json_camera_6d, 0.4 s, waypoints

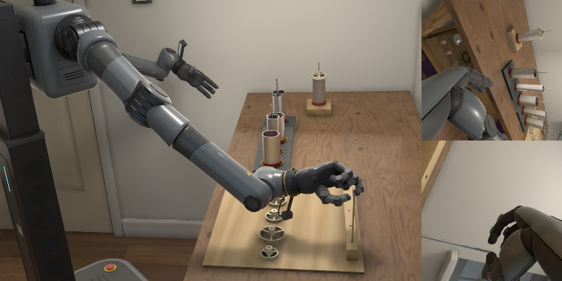R 322 121 1280, 54 31 -78, 77 -56 30, 5, tips 17 31 108, 25 60 109, 6 44 75, -13 40 66. L -32 -228 2189, 27 35 -90, -76 -50 -42, 96, tips 17 13 122, 29 -106 123, 6 -107 125, -18 -107 121. Base. Camera 821, -8 -91 -41
{"right": {"position": [0.322, 0.121, 1.280], "rotation": [0.346, 0.765, 0.544, 0.770, -0.563, 0.301], "gripper": 0.005, "thumb": [0.017, 0.031, 0.108], "index": [0.025, 0.060, 0.109], "middle": [0.006, 0.044, 0.075], "ring": [-0.013, 0.040, 0.066]}, "left": {"position": [-0.032, -0.228, 2.189], "rotation": [0.594, -0.794, -0.127, -0.757, -0.498, -0.423], "gripper": 0.096, "thumb": [0.017, 0.013, 0.122], "index": [0.029, -0.106, 0.123], "middle": [0.006, -0.107, 0.125], "ring": [-0.018, -0.107, 0.121]}, "base": [0.000, 0.000, 0.000]}

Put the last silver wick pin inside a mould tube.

{"right": {"position": [0.325, 0.123, 1.276], "rotation": [0.345, 0.764, 0.546, 0.770, -0.562, 0.300], "gripper": 0.000, "thumb": [0.017, 0.035, 0.108], "index": [0.024, 0.050, 0.108], "middle": [0.006, 0.044, 0.074], "ring": [-0.013, 0.040, 0.066]}, "left": {"position": [-0.033, -0.229, 2.189], "rotation": [0.594, -0.794, -0.127, -0.757, -0.498, -0.423], "gripper": 0.096, "thumb": [0.017, 0.013, 0.122], "index": [0.029, -0.106, 0.123], "middle": [0.006, -0.107, 0.125], "ring": [-0.018, -0.107, 0.121]}, "base": [0.000, 0.000, 0.000]}
